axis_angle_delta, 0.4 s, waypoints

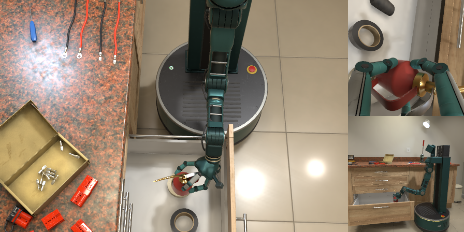R 558 -115 426, 49 -65 -58, -31 -75 59, 60, tips 0 -27 150, 16 9 150, -59 34 152. Camera 1060 -140 2096, -43 -2 -90, -3 100 0

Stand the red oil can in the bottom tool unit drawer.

position: 0.0 -8.9 -11.8; rotation: -0.13 0.76 0.64 0.7; gripper: 4.4; thumb: -0.2 1.8 -0.7; index: -2.8 0.1 -1.3; middle: 4.5 -3.1 -1.0
